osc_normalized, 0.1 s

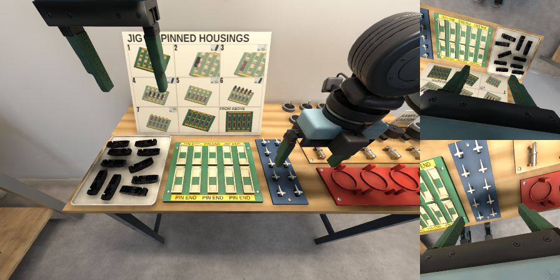R 417 -211 90, 0 0 -100, 0 -100 0, 109. L 455 119 249, 0 0 -100, 1 100 0, 79. Base. Head 0 48. Camera 236 0 355, 67 0 -74, 0 -100 0

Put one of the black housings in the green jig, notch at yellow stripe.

[0.000, -0.005, -0.039, 0.000, 0.000, 0.000, -0.27, -0.047, 0.101, -0.163, 0.001, -0.004, -0.005, 0.30, 0.000, 0.000, 0.000, 0.000, 0.000]
